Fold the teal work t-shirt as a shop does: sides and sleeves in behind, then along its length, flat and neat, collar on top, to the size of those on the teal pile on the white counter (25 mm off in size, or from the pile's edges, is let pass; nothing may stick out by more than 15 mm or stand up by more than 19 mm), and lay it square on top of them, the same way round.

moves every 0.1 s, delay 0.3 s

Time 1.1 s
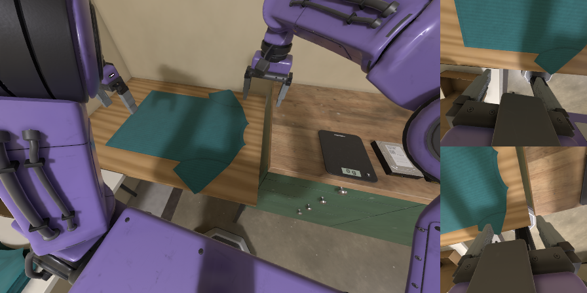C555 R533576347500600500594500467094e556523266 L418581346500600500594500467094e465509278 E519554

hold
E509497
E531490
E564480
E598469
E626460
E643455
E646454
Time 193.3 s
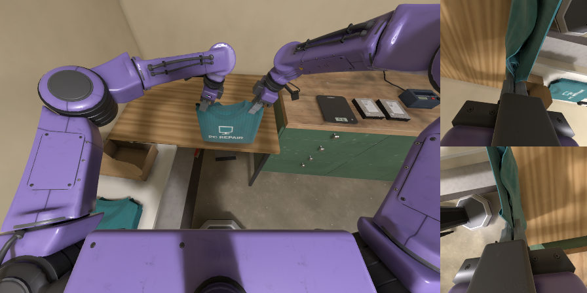C558 R531606358466594508510495599009e568516280 L482606362466594508490505401008e435547305 E500558

R499477491498501500500 L498478492
R499479488498501500500 L498479491498501501500
R498481486498502500500 L498480489498501501500
R498482485 L498482488498502500500e495491495
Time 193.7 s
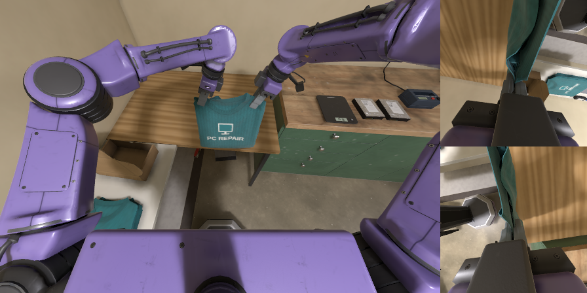C558 R531598356466594506509497600009e568513277 L481598360466594506490503401008e435542303 E500558

R497483484499502500500 L498483486e492491495
R497485482 L497485485499501500500
R497486480499501500500 L497486483499501500500
R497488479499501500500 L497488482
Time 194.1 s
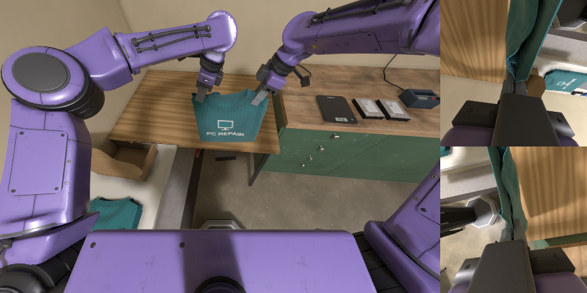C558 R530592352466594505511499599009e568511273 L481592357466594505489501401008e434539301 E500558

R497490477499502501500 L497490480499502500500
R497492477 L497492479
R497493475 L497493477499502500500
R496494475499501500500 L497495476
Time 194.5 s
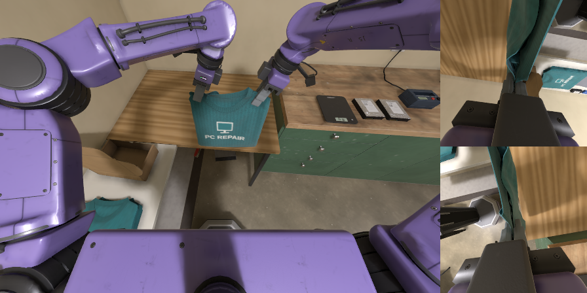C558 R529587346466594505513500599009e568507267 L480587351466594505487501401008e431535299 E500558

R496496473e509495479 L497496476499501500500e487492492
R496498472499501500500e530501485 L496498475499501500500e486494492
R496499472499501500500e547508490 L496499475e486494492
R497500473500502500500e553513494 L497500474499502501500e487493492
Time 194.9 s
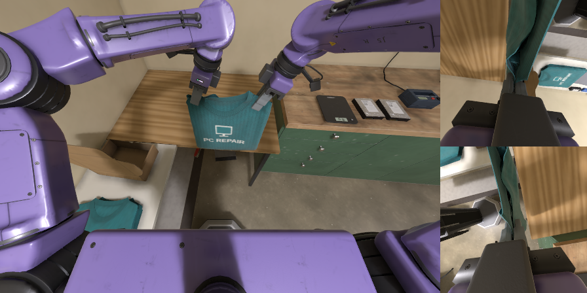C558 R528585338465594505514500599009e569504259 L479585344466594505485500401008e427531295 E500558

R497501473e548515496 L498501475
R497501473e542516496 L497502475
R496502473500501500500e536516496 L496502475
R496502474e530515497 L495503475500501500500
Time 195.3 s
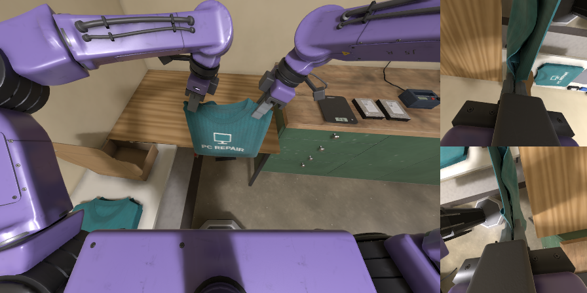C558 R526584328466594505516501599009e582506255 L477584335466594505484500401008e422529293 E500558

R496503476e525514497 L496503476
R497503478e521512498 L497503479
R498503485e514508499 L499502486
Re507504500
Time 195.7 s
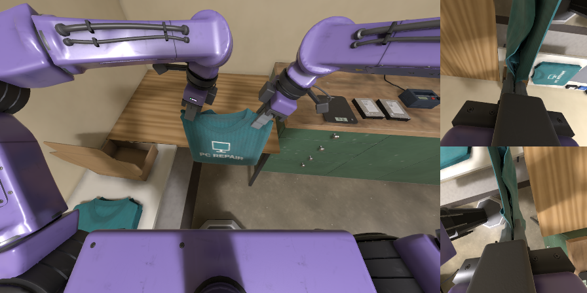C558 R525585319466594506517500598009e595511253 L476585327466594506483500401008e418527290 E500558

hold
hold
hold
hold
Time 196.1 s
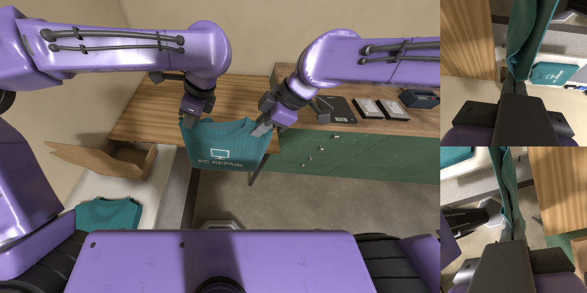C558 R524586313466594506517500598009e600514252 L475586321466594507482500402008e416526289 E500558

hold
hold
hold
hold
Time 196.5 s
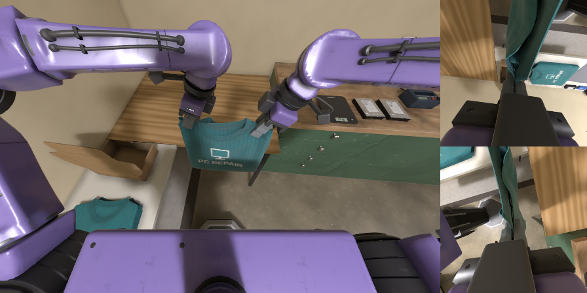C558 R524586313466594506517500598009e601514252 L475586321466594506482500402008e416526288 E500558

hold
hold
hold
hold
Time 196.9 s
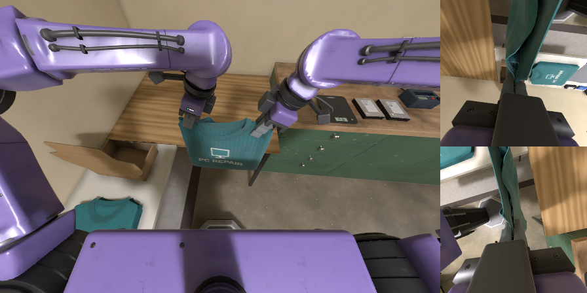C558 R524586313466594506517500598009e601514252 L475586321466594506482500402008e416526288 E500558

hold
hold
hold
hold
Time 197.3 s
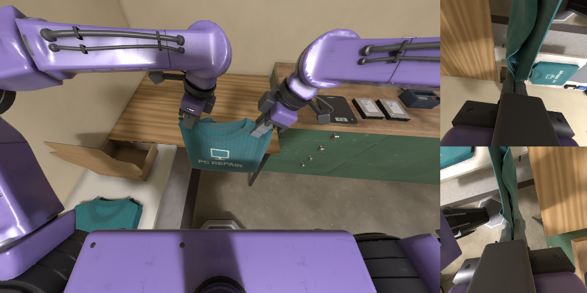C558 R524586313466594506517500598009e601514252 L475586321466594506482500402008e416526288 E500558

hold
B500500502
B500500507
B500500515
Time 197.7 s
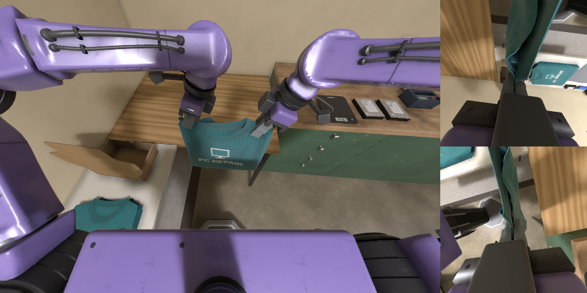C558 R524586313466594506517500598009e601514252 L475586321466594506482500402008e416526288 E500558

B500500523
L498500500 B500500530
R498499500 B500500537
B500500544
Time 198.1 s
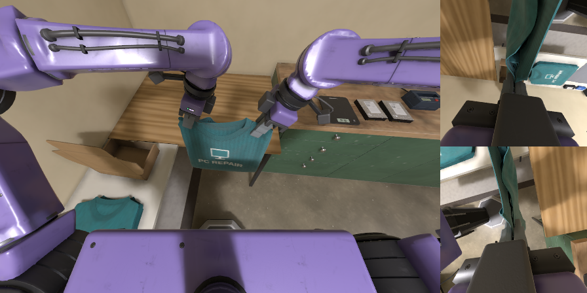C558 R524586313466594506517500598009e600514252 L475586321465594506482500402008e416526288 E500558

L499500499 B500500550
B500500556
B500500561
B500500567
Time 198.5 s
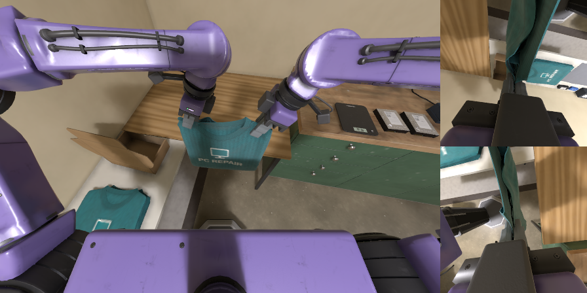C558 R524586313466594506517500598009e600514252 L475586321466594506482500402008e416526288 E500558

B500500571
B500500576
R499500500 B500500579
L499499499 B500500582
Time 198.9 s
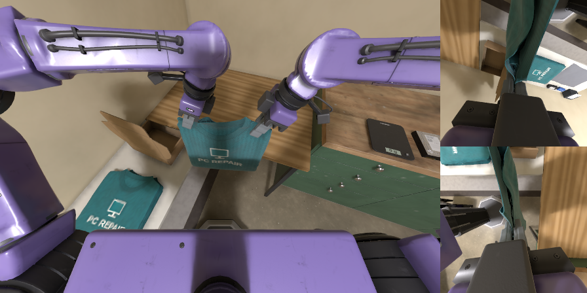C558 R524586313466594506518500598009e600514252 L475586321466594506482500402008e416526288 E500558

B500500584
B500500586
B500500588
B500500588
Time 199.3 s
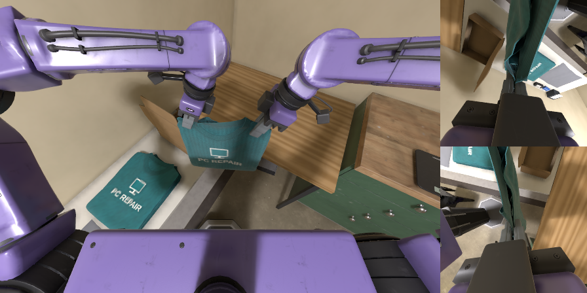C558 R524586313466594506518500598009e600514252 L475586321466594506482500402008e416526288 E500558

B500500588
B500500587
B501500586
B501500583
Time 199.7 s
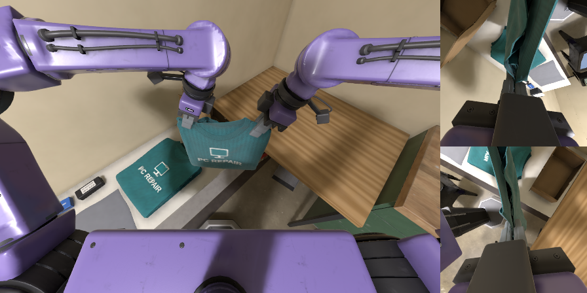C558 R524586313466594506518500598008e600514253 L475586321466594506482500402008e416526288 E500558

L500500500 B500500580
L500500500500499500500 B500500577
B500500573
B500500568
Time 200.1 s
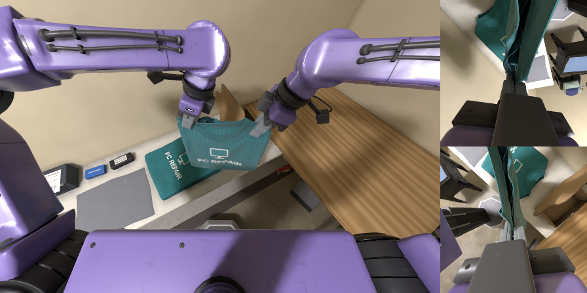C558 R524586313466594506518500598008e600514253 L475586321466594506482500402008e416526288 E500558

B500500563
B500500557
B500500551
R501499499 B500500545
